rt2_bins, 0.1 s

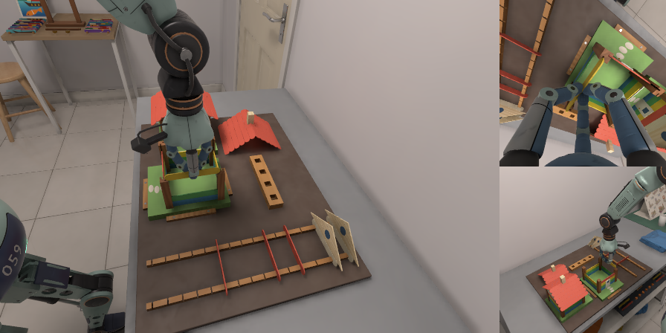R 423 47 937, 0 -1 -100, -2 100 -1, 0, tips 0 -8 146, 4 4 145, -6 4 145. Base. Camera 409 -334 1320, 25 67 -70, 96 -27 8

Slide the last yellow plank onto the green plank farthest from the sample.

0 128 128 127 128 128 128 203 128 128 128 128 128 128 128 128 128 128 128 128
